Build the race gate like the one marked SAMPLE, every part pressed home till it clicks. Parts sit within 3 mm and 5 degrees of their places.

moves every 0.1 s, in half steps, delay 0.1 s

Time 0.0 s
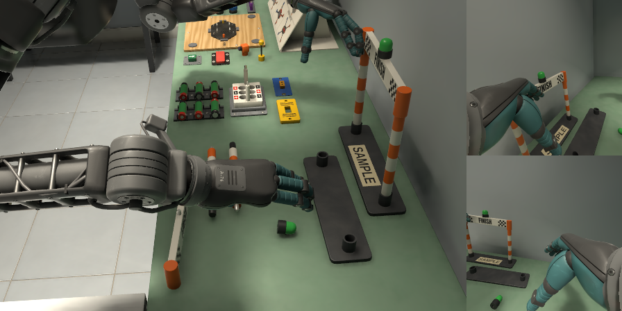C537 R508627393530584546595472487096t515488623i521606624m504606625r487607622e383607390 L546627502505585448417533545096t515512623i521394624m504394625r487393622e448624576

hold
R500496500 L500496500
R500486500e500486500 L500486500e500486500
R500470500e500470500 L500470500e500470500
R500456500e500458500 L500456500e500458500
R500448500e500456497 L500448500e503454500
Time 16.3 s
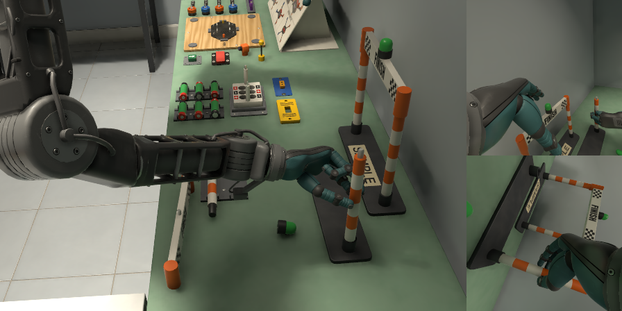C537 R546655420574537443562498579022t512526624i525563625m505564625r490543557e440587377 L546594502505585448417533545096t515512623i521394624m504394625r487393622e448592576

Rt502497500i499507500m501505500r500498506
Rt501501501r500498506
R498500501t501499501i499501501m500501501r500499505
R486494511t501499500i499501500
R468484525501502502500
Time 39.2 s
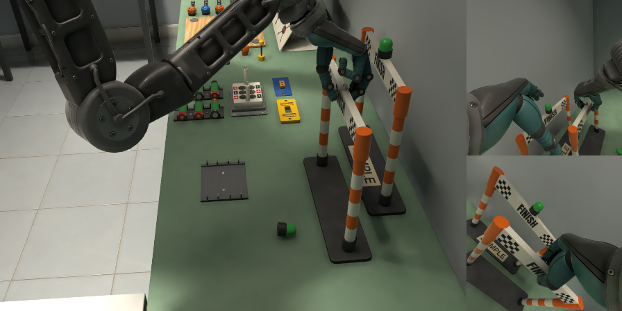C537 R545617453504596474600499510026t514526624i522568625m506567625r490541559e454597408 L546594502505585448417533545096t515512623i521394624m504394625r487393622e448592576

R497456512t501498500i501500500m501502500r500499505
R498478504i501497500m500498500r500499505
hold
hold
hold
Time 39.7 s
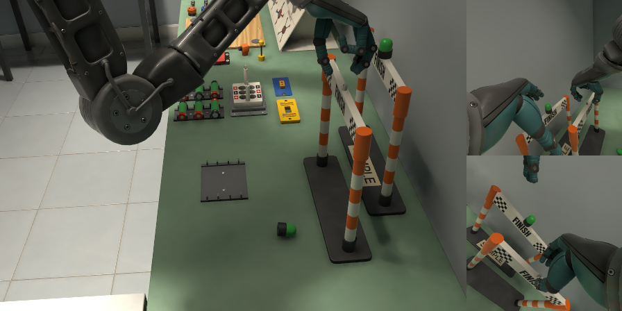C537 R545609456504596474600499510033t515523624i524570625m506570625r490540566e456596410 L546594502505585448417533545096t515512623i521394624m504394625r487393622e448592576

Rt500500501i500502501m500499500
Rt500492502i499510502m499492496
Rt500480502i496523502m499479479
Rt500471499i496529498m500474459
Rt500473497i494523496m501483460
Ri495512496
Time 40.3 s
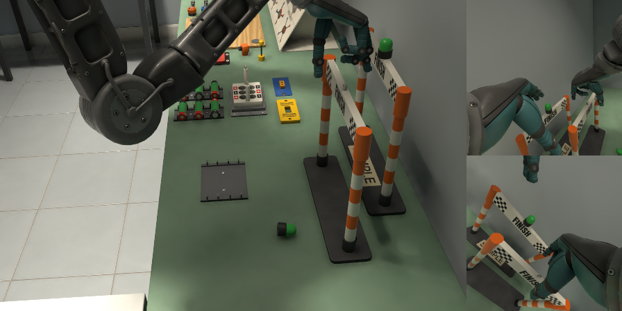C537 R545609456504596474600499510061t515495625i519599626m506543586r490540566e456596410 L546594502505585448417533545096t515512623i521394624m504394625r487393622e448592576

Rt500493498m501500489
hold
Rm500501497
hold
Rm500500499
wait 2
R490488497501494502500t500504501i499498501
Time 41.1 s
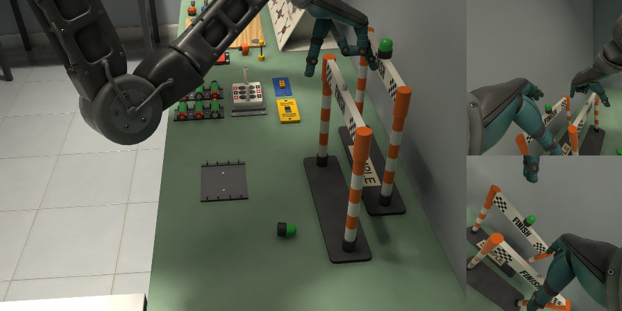C537 R545609456504596474600499510071t515488623i516604624m506544574r490540566e456596410 L546594502505585448417533545096t515512623i521394624m504394625r487393622e448592576

R480478490504486502500t500517501i499488501
R466470479508476504500
R457474470511468507500t500513500i500488500
R457488468513462507500t500513500i500489500
R459506466513462507500t500508500i500488500
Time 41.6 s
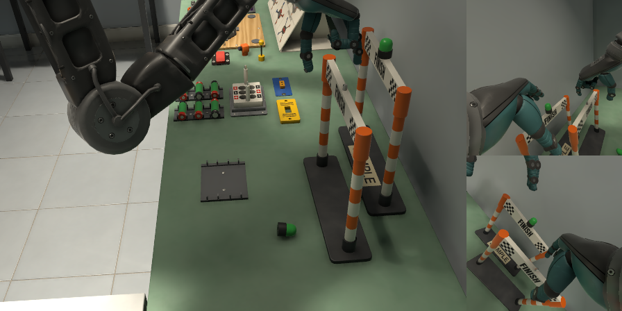C537 R537604452505598480596501528046t515506624i515590625m506544574r490540566e449595399 L546594502505585448417533545096t515512623i521394624m504394625r487393622e448592576

R463526466513462507500t500508500i500489500
R469540466513462507500t500504500i500495500
R471558467513462507500t500503500i500496500
R474570467513462507500t500503500i500498500
R477582467513464507500i500495500
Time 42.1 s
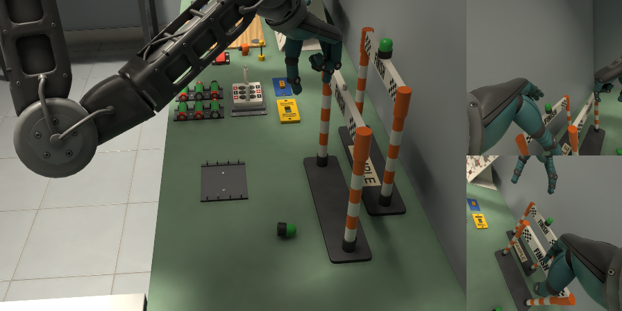C537 R528613444504600493581501559030t515516624i515577626m506543574r490540566e436590382 L546594502505585448417533545096t515512623i521394624m504394625r487393622e448592576

R481588466513464507500t501512499i502487498m500500498r500500498
R484596467513462507500t500501500i500501500m500500501r500500501
R488600469513462507500t500498500m500500501r500500501
R491602472513462507500e513492490
R492602476513462507500e522502506
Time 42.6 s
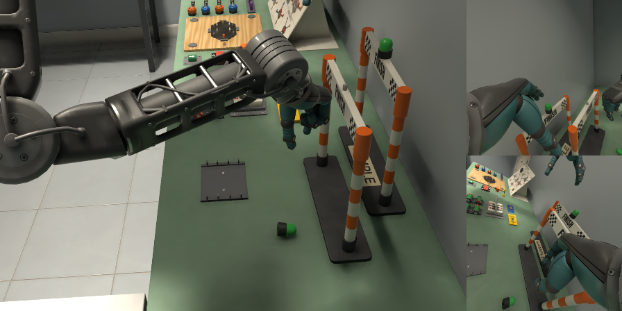C537 R524637436497600505557497582025t515519624i515575625m506543574r490540566e434584374 L546594502505585448417533545096t515512623i521394624m504394625r487393622e448592576

R493598478512462506500e532510515
R496596478512462506500
R498588478512460506500
R501580482512460506500
R502568486512464506500
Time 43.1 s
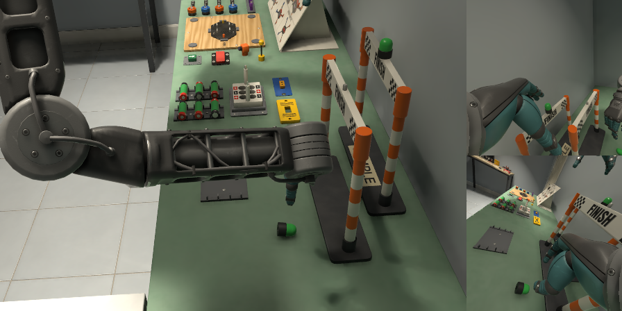C537 R522661430488598514527489596028t515517624i515576626m506543574r490540566e446588380 L546594502505585448417533545096t515512623i521394624m504394625r487393622e448592576

R501554489511468507500
R502536493508474504500
R502520496504482502500
R499508498501492502500
hold
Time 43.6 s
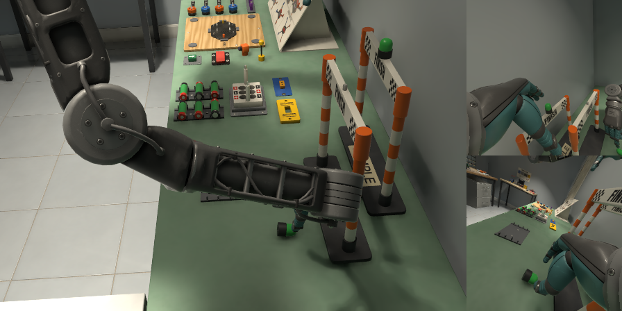C537 R522672428481596518505482598028t515517624i515576626m506543574r490540566e457588387 L546594502505585448417533545096t515512623i521394624m504394625r487393622e448592576

hold
hold
R497514502
R497528505500500503500
R495538509
R493538508500498503500
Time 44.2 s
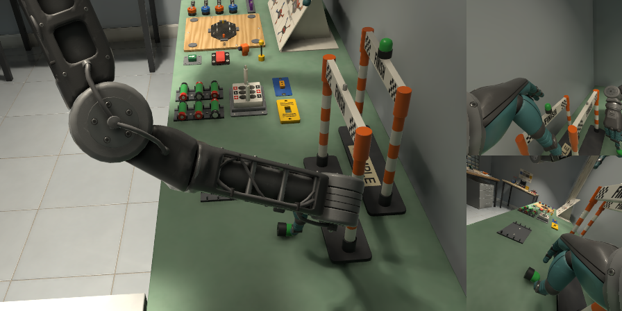C537 R522676429480596518505483598028t515517624i515576626m506543574r490540566e459589390 L546594502505585448417533545096t515512623i521394624m504394625r487393622e448592576

R492536506
R494532505t500505500i500495500
R497522505
R497514502t500505500i500495500
Rt500504500i500494500
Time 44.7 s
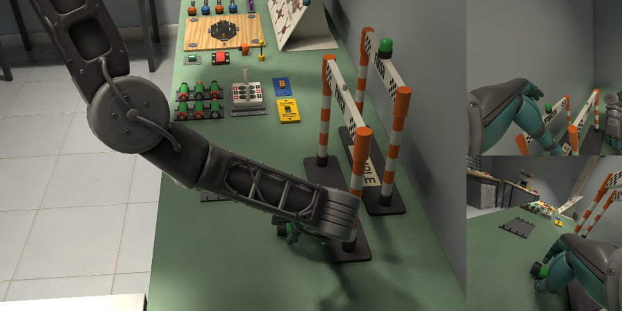C537 R520683431479596518505483598021t515521624i515572626m506543574r490540566e462590395 L546594502505585448417533545096t515512623i521394624m504394625r487393622e448592576

Rt500503500i500494500
R500500500t500503500i500494500
Rt500503500i500494500
Rt500504500i500494500
Rt500504500i500496500
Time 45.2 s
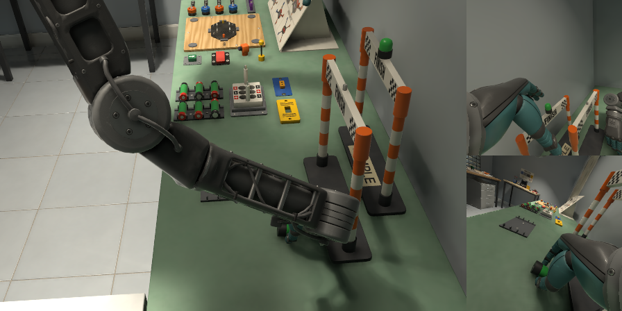C537 R520684431479596518505483598013t515526624i515564626m507543574r490540566e463590395 L546594502505585448417533545096t515512623i521394624m504394625r487393622e448592576

Rt499500500
Rt500505499i501492498m500500499r500500499
Rt501510498i502487496m500500497r500500497
Rt502514496i503484494
Ri502486495m500500497r500500497
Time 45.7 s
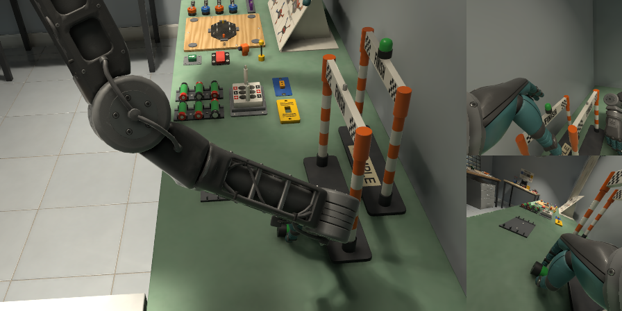C537 R520684431479596518505483598011t515527624i515561626m507544573r490540564e462590395 L546594502505585448417533545096t515512623i521394624m504394625r487393622e448592576

Rt501516495i502485495m500500497r500500497
R501498502t501516496m500500497
R501490502499500496500m500500497r500500497
R500478503500500490500
R497464502498502478500m500500497r500501497
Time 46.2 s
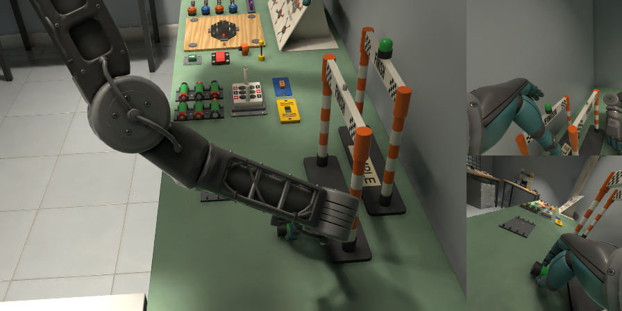C537 R520683431480597517504483598010t515527624i515561625m507544568r490540560e459590393 L547594502505585448417533545096t515512623i521394624m504394625r487393622e448592576

R497452505498502468500
R496442511499502463500m500500497r500501498
R498434514498502461500
R501424517498502461500m500501497r500501498
R502418516498502461500
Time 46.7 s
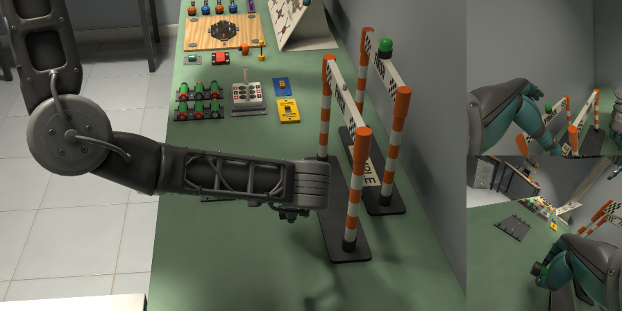C537 R521668433509598515501485599010t515527624i515561625m507544565r490542557e440589380 L546594502505585448417533545096t515512623i521394624m504394625r487393622e448592576

R505412519499502460500
R506408521499502460500
R506406521498502461500
R509406521498502461500
R510408523498502461500
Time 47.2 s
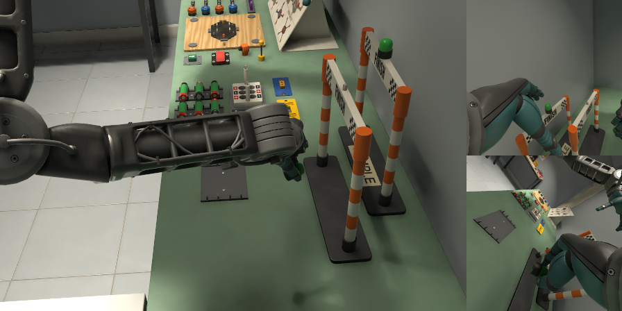C537 R524645438543590512498488599011t515527624i515561625m507545563r490542556e427584373 L546594502505585448417533545096t515512623i521394624m504394625r487393622e448592576

R513408523498502461500
R513410523498502461500
R514412522498502461500e472498507
R516420523498502461500e474504512
R519426521498502461500e480508516
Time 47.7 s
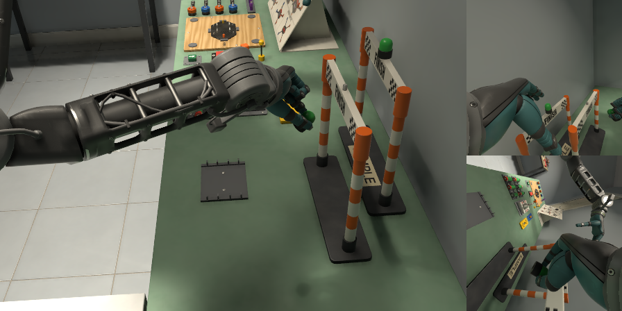C537 R528621443571570509496492600011t515527624i515561625m507545563r490542556e419582373 L546594502505585448417533545096t515512623i521394624m504394625r487393622e448591576

R520432520498500461500e485508514
R520440520496500460500
R525452519496502460500
R526462517498502461500
R528474516498502461500
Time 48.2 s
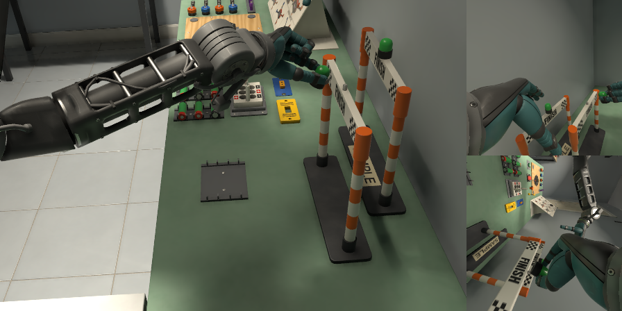C537 R534604448591542506495496600011t515527624i515561625m507545563r490542556e417584376 L546594502505585448417533545096t515512623i521394624m504394625r487393622e448592576

R528488513498502461500
R529502511499502463500
R529514508497502467500
R525520503497500477500
R520520502499500488500
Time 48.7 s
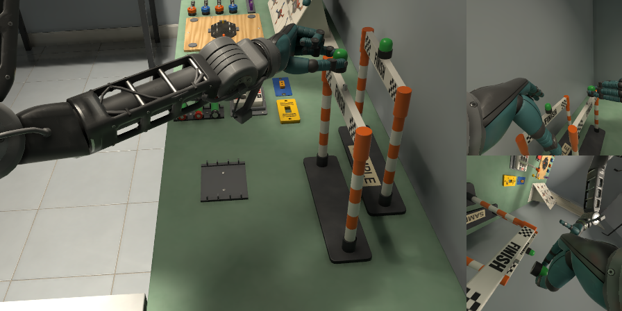C537 R542602451599512504496500600011t515527624i515561625m507545563r490542556e426582372 L546594502505585448417533545096t515512623i521394624m504394625r487393622e448592576

R512512499
hold
hold
hold
R500506503500500503500
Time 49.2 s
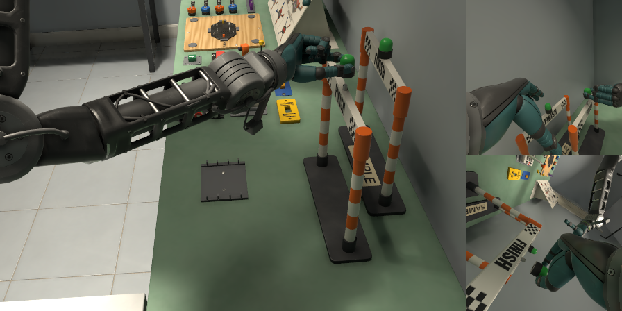C537 R544604451600509504496500600011t515527624i515561625m507545563r490542556e428582371 L546594502505585448417533545096t515512623i521394624m504394625r487393622e448592576

R501514504
R501522504500500503500
R501524502501500502500
R498524501
R500518500
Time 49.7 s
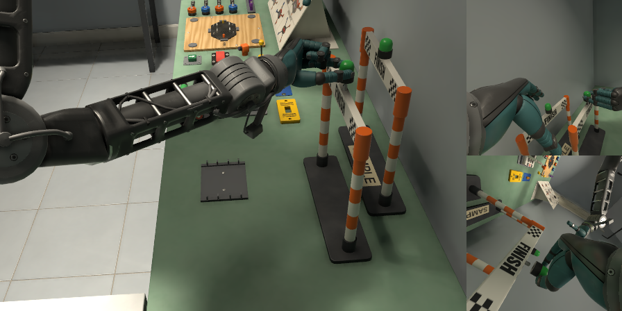C537 R544609452599511504496500600011t515527624i515561625m507545563r490542556e430582371 L546594502505585448417533545096t515512623i521394624m504394625r487393622e448592576

R500510500
hold
hold
hold
R500506500t501508498i501493498
R500510500t500499500i500499500
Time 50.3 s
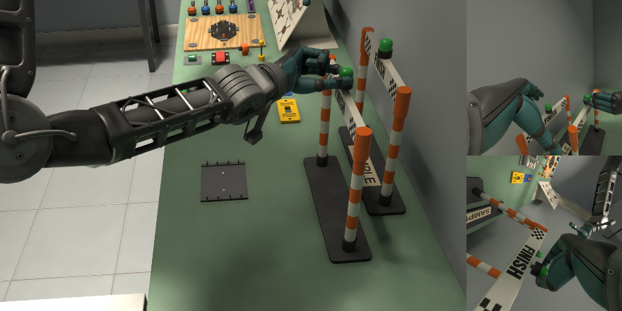C537 R544611452599511504496500600011t515527624i515561626m507545563r490542556e431582370 L546594502505585448417533545096t515512623i521394624m504394625r487393622e448592576

Rt500498500i500502500
Rt500496500i500504500
R500492500t500495500i500509500m500500502r500499503
R500486500m500497504r500499505
R499480498t499500500i500504500m500498508r500498507
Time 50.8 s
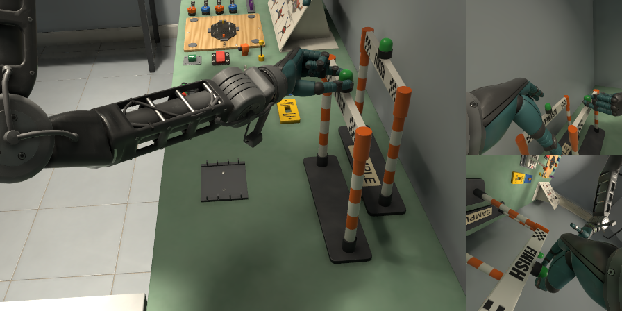C537 R544611452599511504496500600019t515522624i515568626m507545564r490542557e430582371 L546594502505585448417533545096t515512623i521394624m504394625r487393622e448592576

R499478496t500502500m500499507r500499506
R501478489t500502500m499501506r500499505
R503480485m499501504
R503486478r500500502
R502490476
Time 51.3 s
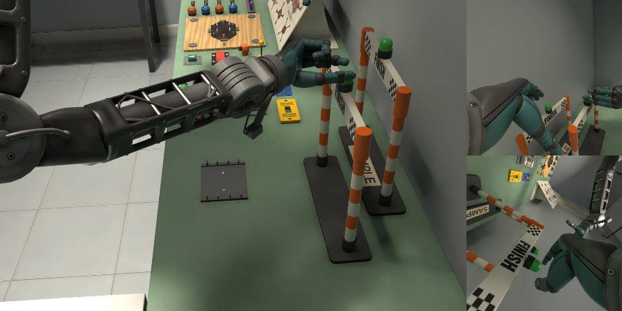C537 R544606449599511504496500600019t515523624i515571626m506543573r490540565e429580368 L546594502505585448417533545096t515512623i521394624m504394625r487393622e448592576

R501494479
R501496482
R501500489
R501500494
hold
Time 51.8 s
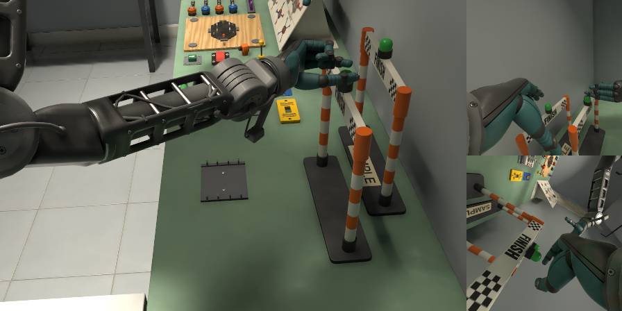C537 R545605445599511504496500600019t515523624i515571626m506543574r490540566e430576364 L546594502505585448417533545096t515512623i521394624m504394625r487393622e448592576

hold
hold
R498506501
R498512501
R500514503
R501514502
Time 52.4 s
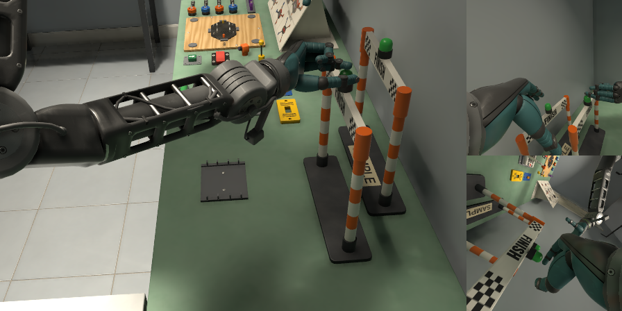C537 R544606445599511504496500600019t515523624i515571626m506543574r490540566e431576364 L546594502505585448417533545096t515512623i521394624m504394625r487393622e448592576

R498516501500500503500
R494520499498500504500
R492524499497500505500
R492528499495500506500i501499499
R489532499496500508500
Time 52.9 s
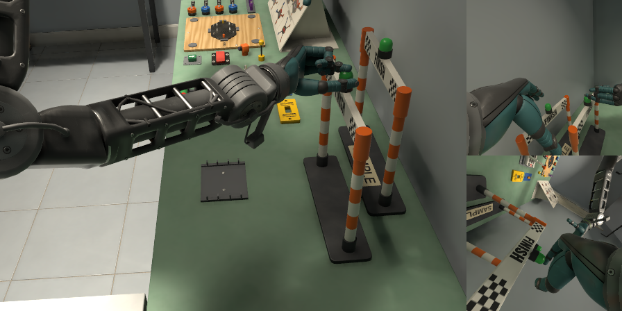C537 R545608445599511504496499600019t515523624i514572626m506543574r490540566e431576365 L547594502505585448417533545096t515512623i521394624m504394625r487393622e448591576

R487536500i501498499
R487538500i502497500
R486538501493498508500
Ri502496500
hold
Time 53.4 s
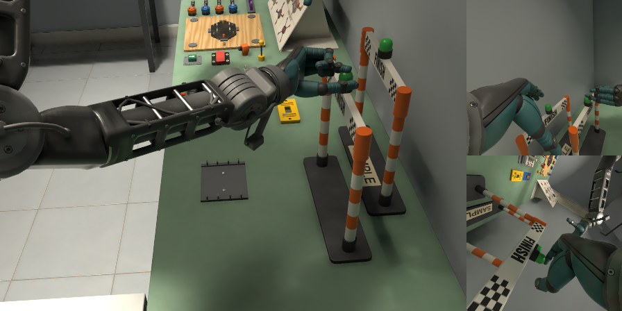C537 R545608445599511504496498600020t515523624i514572625m506543574r490540566e431576364 L547594502505585448417533545096t515512623i521394624m504394625r487393622e448592576

Ri503495500
hold
R487534500i503495500
R493510501494500505500i503494499
R494486502494500502500t500494500i503500499
R479478499494500499500t500483500i504514500
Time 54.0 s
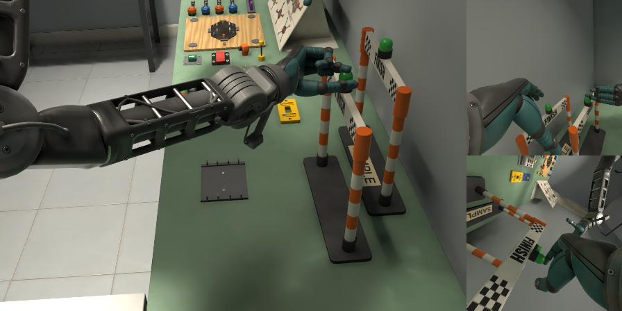C537 R544607445599512504496498600020t515522624i515570625m506543574r490540566e430577365 L547594502505585448417533545096t515512623i521394624m504394625r487393622e448592576

R457478490i503518500
R436476476i499514500
R426468464i498505500
R424462455
R430462456i499499500
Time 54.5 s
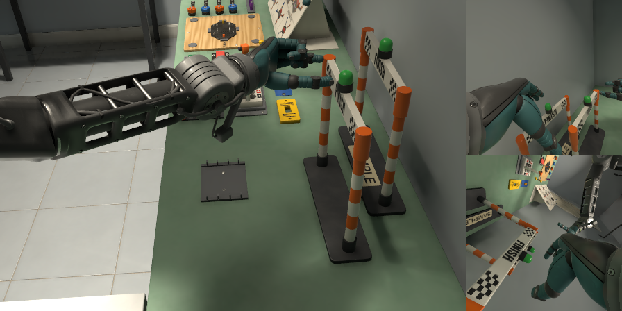C537 R529600439599512504496500600044t515506624i516588626m506544574r490540566e416566358 L546594502505585448417533545096t515512623i521394624m504394625r487393622e448592576

R444468467e466426463
R463478478e480446475
R481490489
hold
hold
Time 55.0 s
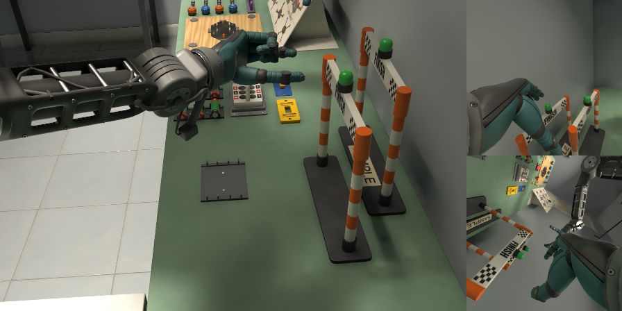C537 R520594434599512504496500600044t515506624i515587625m506544574r490540566e410554352 L546594502505585448417533545096t515512623i521394624m504394625r487393622e448592576

hold
hold
hold
hold
hold
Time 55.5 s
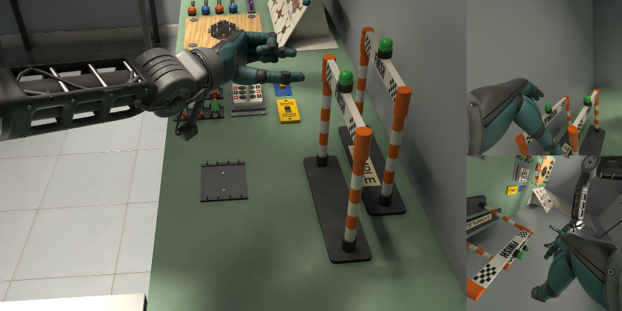C537 R520595434599512504496500600044t515506624i515587625m506544574r490540566e410554352 L546594502505585448417533545096t515512623i521394624m504394625r487393622e448592576

hold
hold
hold
hold
hold
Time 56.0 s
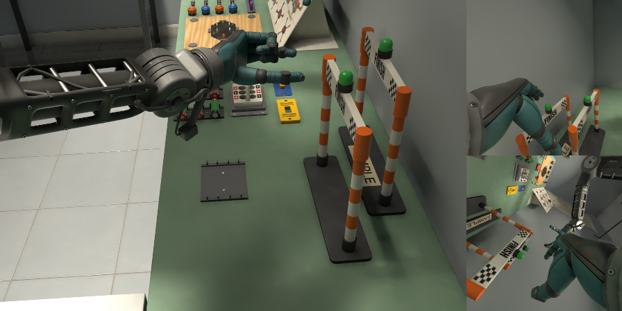C537 R520595434599512504496500600044t515506624i515587625m506544574r490540566e410554352 L546594502505585448417533545096t515512623i521394624m504394625r487393622e448592576

done
